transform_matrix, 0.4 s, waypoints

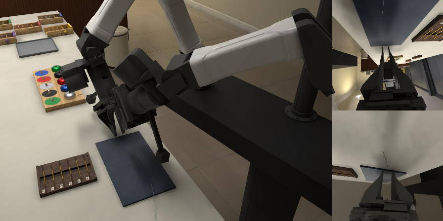R 374 -303 18, 2 66 -75, -100 3 0, 22. L 383 -221 89, -1 -79 -62, 100 -4 4, 26. Camera 702 325 545, -52 -65 -55, -78 63 0
right matrix: -0.024 -0.999 0.022 0.374 -0.753 0.033 0.657 -0.303 -0.658 -0.001 -0.753 0.018; gripper: 0.022
left matrix: 0.055 0.998 -0.006 0.383 0.615 -0.038 -0.788 -0.221 -0.787 0.039 -0.616 0.089; gripper: 0.026

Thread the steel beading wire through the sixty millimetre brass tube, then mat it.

right matrix: -0.031 -0.999 0.018 0.371 -0.763 0.035 0.645 -0.310 -0.646 0.006 -0.764 0.024
left matrix: 0.056 0.998 -0.005 0.383 0.613 -0.038 -0.789 -0.221 -0.788 0.041 -0.614 0.089
